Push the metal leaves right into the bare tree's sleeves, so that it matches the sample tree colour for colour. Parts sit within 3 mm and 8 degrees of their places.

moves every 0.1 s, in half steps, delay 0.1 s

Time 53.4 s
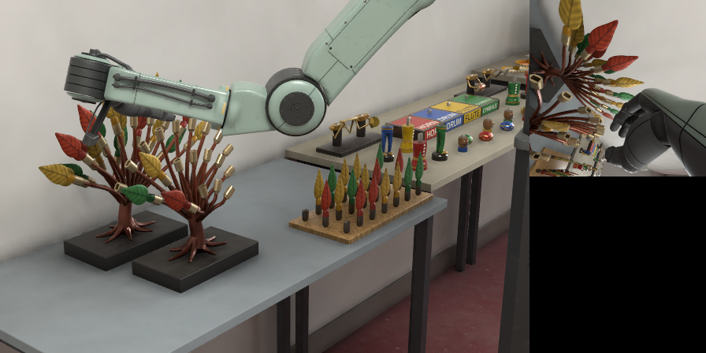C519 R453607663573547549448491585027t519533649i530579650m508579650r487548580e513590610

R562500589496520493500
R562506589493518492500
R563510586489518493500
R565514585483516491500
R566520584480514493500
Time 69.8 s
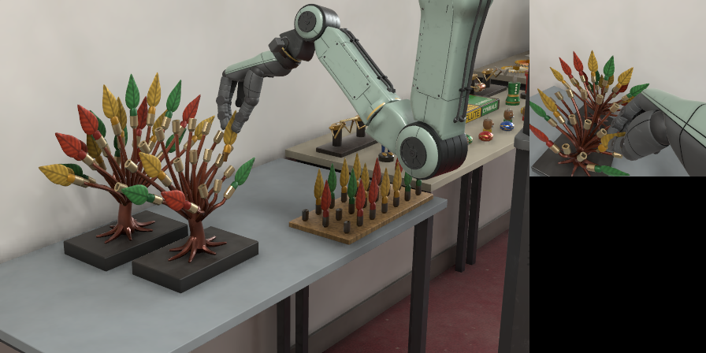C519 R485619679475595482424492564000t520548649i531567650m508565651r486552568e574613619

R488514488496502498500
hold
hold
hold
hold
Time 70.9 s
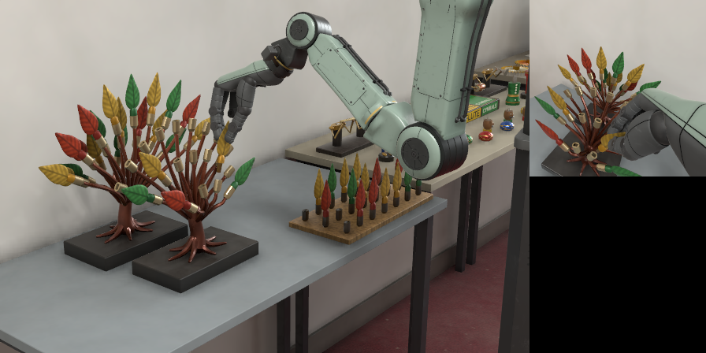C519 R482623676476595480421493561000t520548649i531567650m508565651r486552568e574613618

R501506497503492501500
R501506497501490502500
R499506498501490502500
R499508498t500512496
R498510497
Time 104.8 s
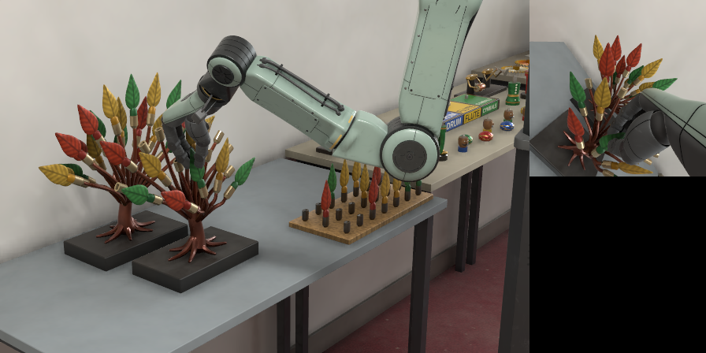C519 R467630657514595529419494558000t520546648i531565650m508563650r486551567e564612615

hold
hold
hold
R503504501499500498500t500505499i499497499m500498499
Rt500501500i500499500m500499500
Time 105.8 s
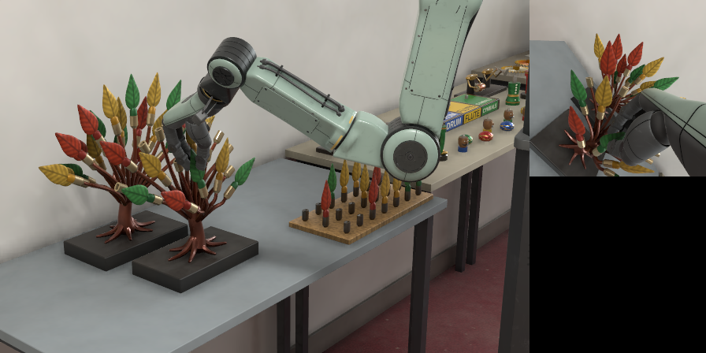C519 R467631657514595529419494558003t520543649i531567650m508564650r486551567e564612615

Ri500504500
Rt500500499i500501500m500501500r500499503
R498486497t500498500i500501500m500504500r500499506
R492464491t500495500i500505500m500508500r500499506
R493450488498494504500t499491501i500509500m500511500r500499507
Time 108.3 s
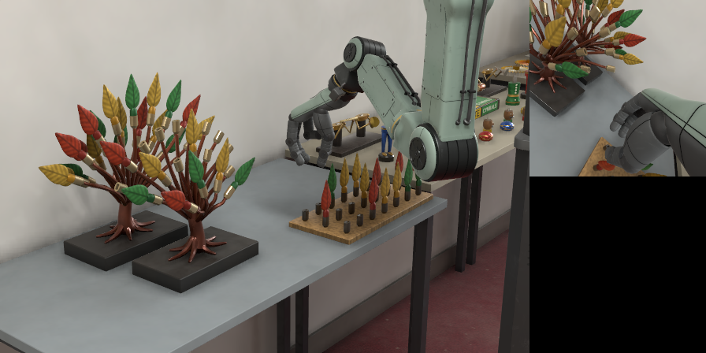C519 R529648708503600500420503559027t520533649i531579650m508579650r486549579e578614615

R538536536500510504500
R521522520501506502500
R508508509
R500502500
hold
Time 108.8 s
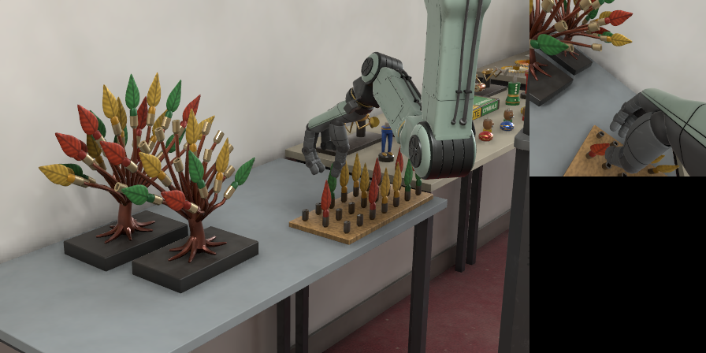C519 R536655715500600500424500565027t520533649i531579650m508579650r486549579e578614616

hold
R500516500t500504500i499497500m500496500
R499534498t500506500i499495500m500495500
R499546498m500495500
R500548500t500504500i500495500m500495500
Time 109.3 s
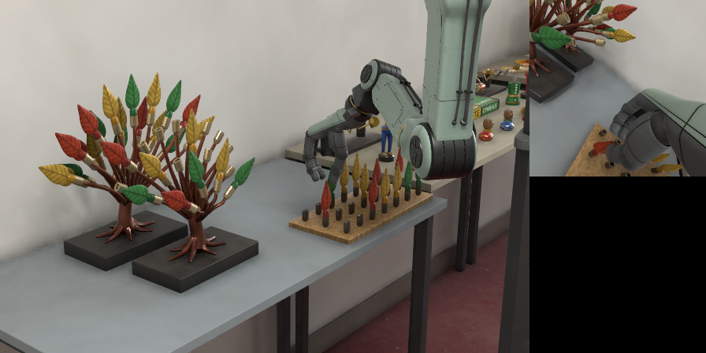C519 R536660715500600500424500565019t520537649i530576650m508575650r486549579e578614616

R500540500t500504500i500495500m500495500
R500530500t500504500i500495500m500495500
R500516500t500504500i500495500m500494500
Rt500504500i500495500m500494500
Rt500504500i500495500m500494500
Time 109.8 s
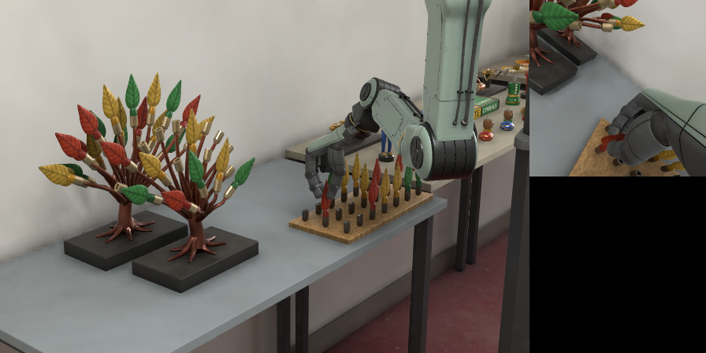C519 R536668715500600500424500565005t520543649i530568650m508567650r486549579e578614615

Rt500504500i500495500
R500496500t500503499i500499499m500499499
R500478500t500507497i499498498m500497497r500500498
R497454499t501511496i499497498m499495497r500500496
R481436495502492492500t501510497
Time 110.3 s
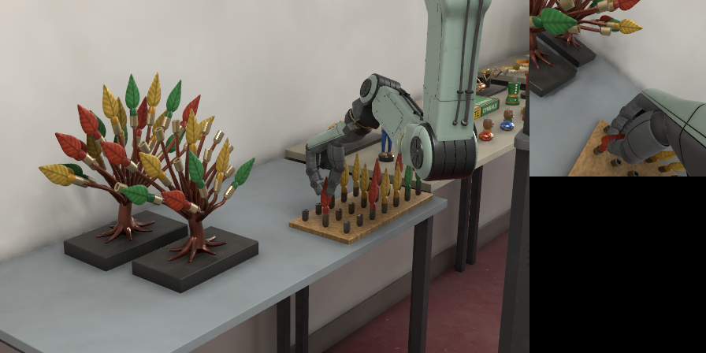C519 R536665715500600500424500565001t520545648i530566650m508564650r486549578e578614615

R463428492506486483500i499495499r500500497
R445422486508484479500i499495498r500500497
R434420479509484480500r500500497
R428422478510484485500r500501497
R426426474510486489500r500501497
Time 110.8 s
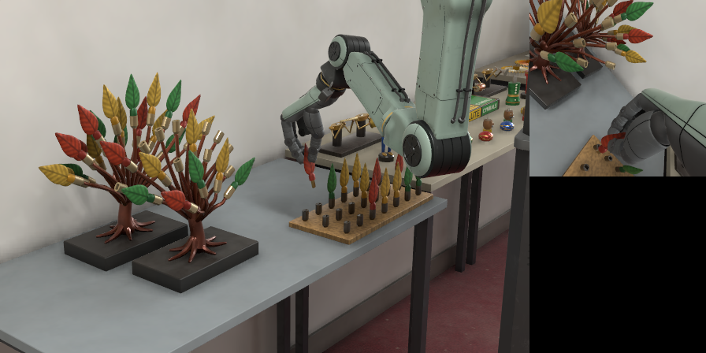C519 R523644711515598509417508554000t520546648i531566650m508564650r486549573e576613619

R425426472510488494500
R426428470511490496500r500501497
R425430468512492497500
R427430467512492500500
R427432464513494502500r500501499
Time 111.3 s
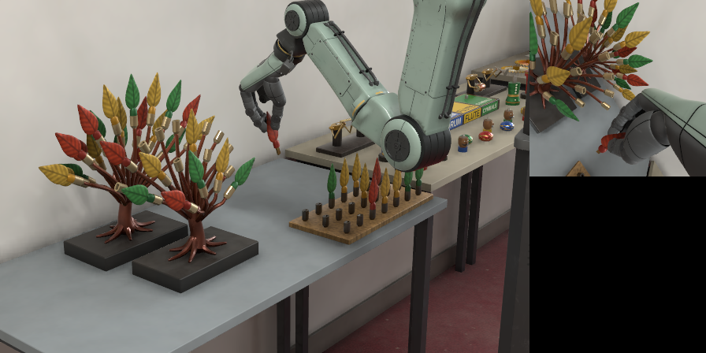C519 R504625704520596521412508548000t520546648i531566650m508564650r486551569e568612626

R426432463514496503500
R427434460513496506500
R428436457511496507500
R428438454510496508500
R427440453511498510500
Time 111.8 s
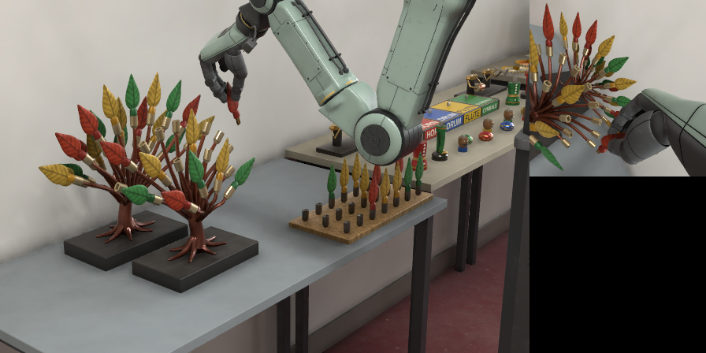C519 R482604692514593535410497544000t520546648i531566650m508564650r486551568e556610629

R429446447509500511500
R428452443505500513500
R429464435500502512500
R432478429494504510500
R442504423490510506500
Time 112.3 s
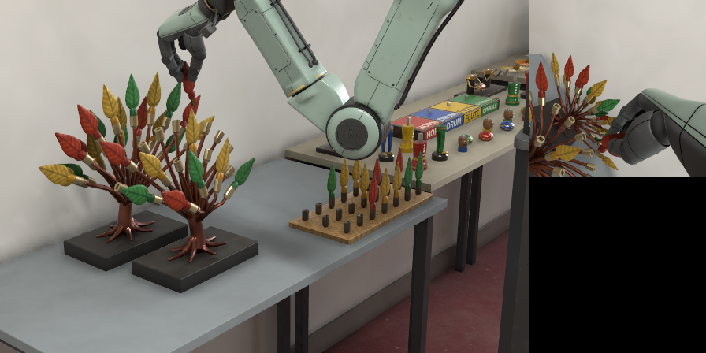C519 R461592676505592539412486544000t520546648i531566650m508564650r486551568e542606626

R456532422486516499500
R470560434489520493500
R481574453494520490500
R491566473499516491500
R497546490501512495500
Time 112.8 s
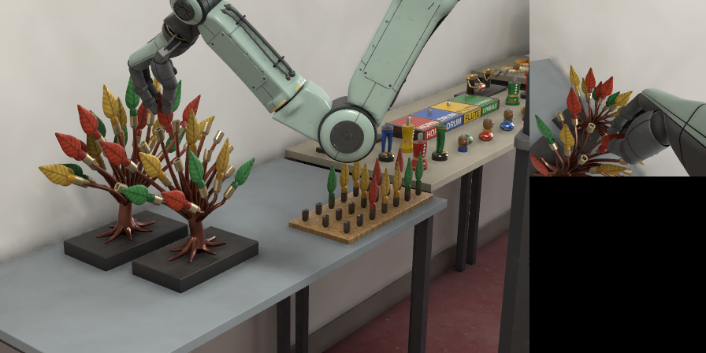C519 R452603659514594530419493558000t520546648i531566650m508564650r486551568e537605619

R499524498
hold
R500500500
hold
Rt500509497
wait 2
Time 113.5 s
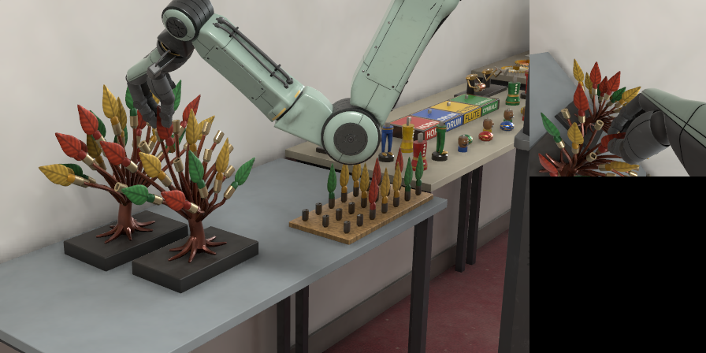C519 R452609658517594530422495562000t520546648i531566650m508564650r486551568e538605617

R503502501
R503506501501496497500
R503510501501494497500
R504510500499494498500
R505510501
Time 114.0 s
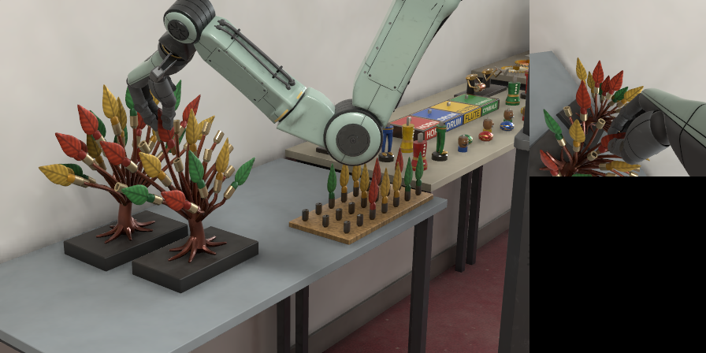C519 R453611658518593531420496560000t520546648i531566650m508564650r486551568e539606617

R504510502500496500500
R504510502
R504510502
R502510503
R502510503
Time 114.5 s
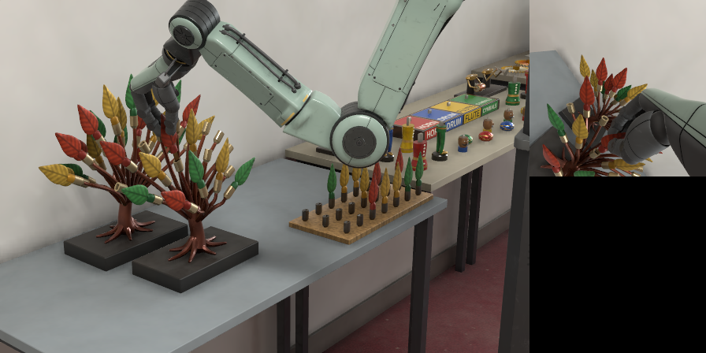C519 R454614658517594531419496558000t520546648i531566650m508564650r486551568e542607618

R502510503
R502510503
R504510502
R504510502
R502510503
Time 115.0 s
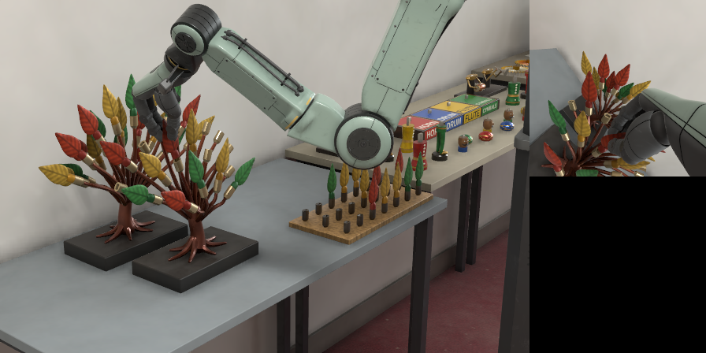C519 R454617659517594531419496558000t520546648i531566650m508564650r486551568e544607618

R502510503
R502510503
hold
hold
R503504501499500498500t500506498i499497499m500497498
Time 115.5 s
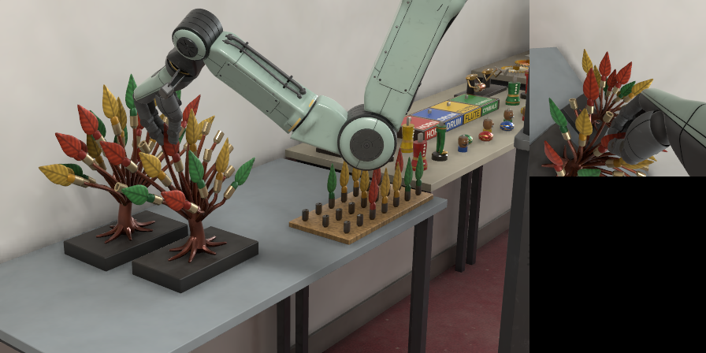C519 R455619660517594531419496558000t520546648i531566649m508564650r486551568e545608618

R504504500t500502500i500499500m500499500
Rt500499500i500501500m500501500
hold
Rt500499500i500501500m500501500
Rt500499500i500501500m500501500
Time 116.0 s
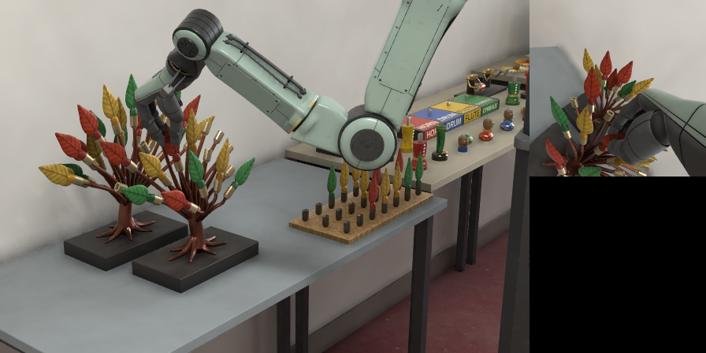C519 R455619660518594531419496558003t520544648i531567650m508566650r486551568e546608618

Rt500497500i500503500m500504500
Rt500496500i500504500
R498490497t500498500i500502500r500499502
R494470490t500496500i500504500m500506500r500498506
R495452491497500502500t500493500i500507500m500509500r500497508
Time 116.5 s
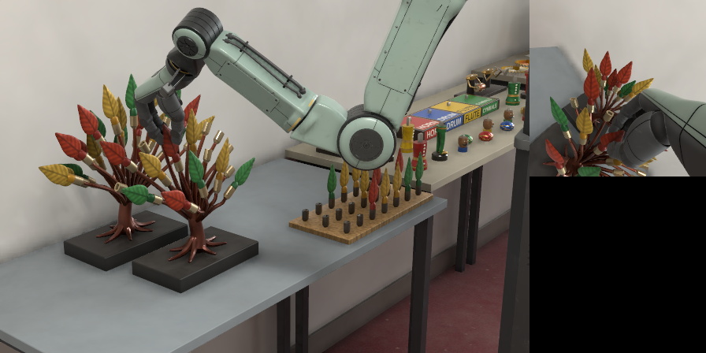C519 R455618659518594531419497558011t519541648i531571650m508570650r486551569e545608618

R503444505489500504500t500492500i500508500m500509500r500498508
R515442528481502507500t500495500
R535444558476504507500r500500503
R551454577477502504500
R561474582480500502500r500500501
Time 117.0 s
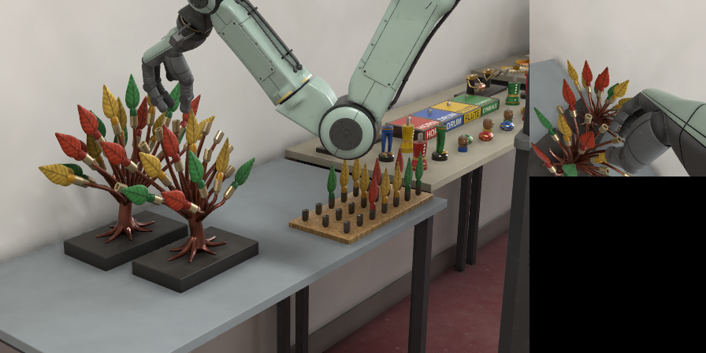C519 R459603666513598516420501559027t519533648i531579650m508580650r486548579e539605624

R566494579485500498500
R571514572489498493500
R572526566489496490500
R575534563488494491500
R575538560489494493500
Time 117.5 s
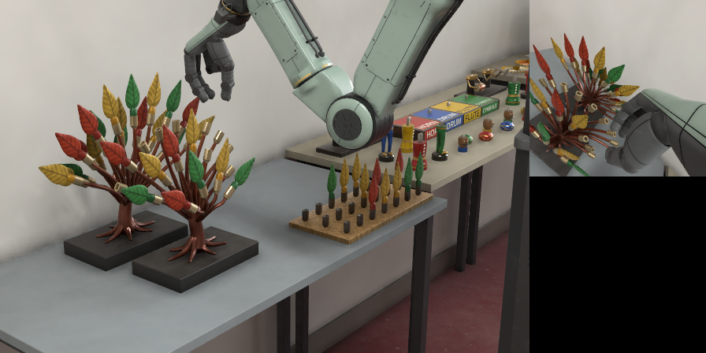C519 R479605687517599502418513556028t519533648i531579650m508580650r486548579e544605636

R578544556490496492500
R577546552490496492500
R578544549490496494500
R581546549490498499500
R581546549493498500500
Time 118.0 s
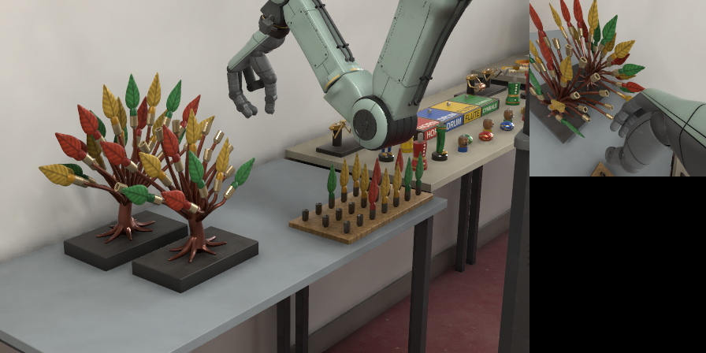C519 R501617701522597493417523551028t519533648i531579650m508580650r486548579e556607641

R582546547493498500500
R582546544494500501500
R581546542496502505500
R583548541499502505500
R583546541500502507500
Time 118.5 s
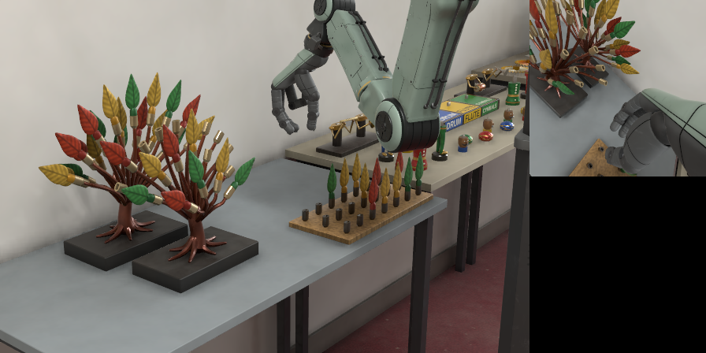C519 R521629713520597487416524549028t519533648i531579650m508580650r486548579e567609642

R585544540502504508500
R586546539502506508500
R587546536505508509500
R587544536508510509500
R588544534510510508500
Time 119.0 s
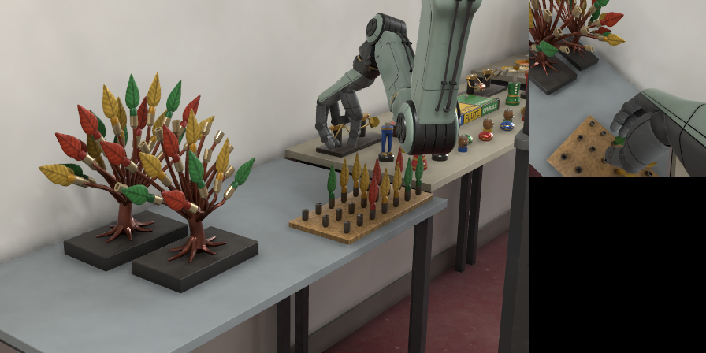C519 R545642724511599487417516553028t519533648i531579650m508580650r486548579e576610640

R587542532512510509500
R584540531514512508500
R572534527513512506500
R552524518510510506500
R531514509508506502500
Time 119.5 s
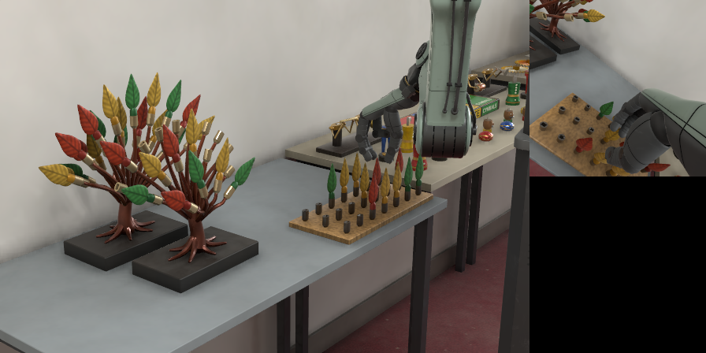C519 R569654734500600497423502563028t519533648i531579650m508580650r486548579e582611637

R512506504
hold
hold
R499500498
hold
R500502500t500501500i500499500m501498500
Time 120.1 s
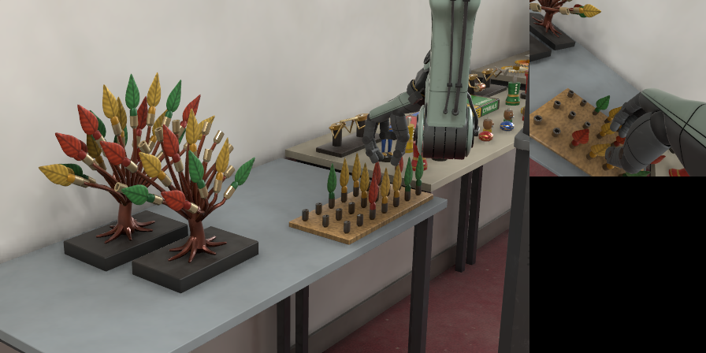C519 R572655735500600500424500565028t519533648i531579650m508580650r486548579e583611636

R500518500t500504500i500496500m501495500
R502538499t500505500m500495500
R502556499i500496500m500494500
R500562500t500504500i500496500m500494500
R499554498t500504500i500496500m500494500
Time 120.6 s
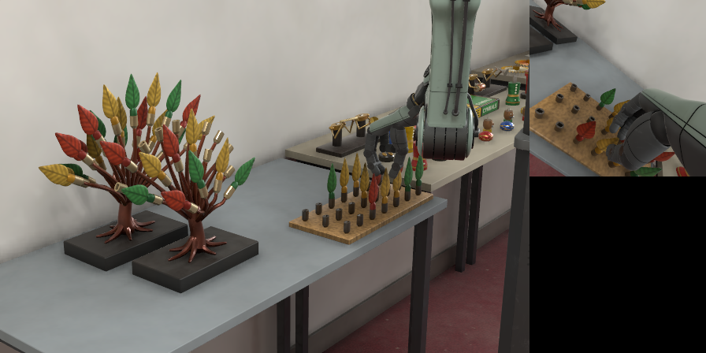C519 R572665735500600500424500564017t519537648i531575650m508573650r486548579e583611635

R499540498t500504500i500495500m500494500
R500522500t500504500i500495500m500494500
R500506500t500504500i500495500m500494499
R500500500t500504500i500495500
Rt500499500i500495500m500499499
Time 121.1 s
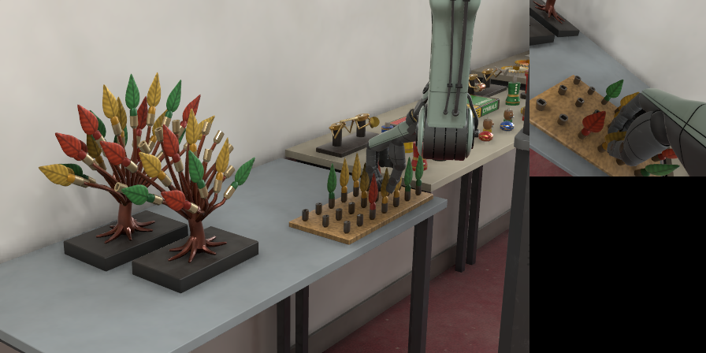C519 R572672735500600500424500564004t520543649i531567650m509565650r486548579e583611635

R500498500t500501500i500498500m500498500
R500480500499500498500t500506498i499499499m499497498r500500499
R499456498t501511497i499499499m499495498r500500497
R493432500499492491500t501512496i499497498m499494497r500500496
R481418500501484483500t501510497i499495498r500500496
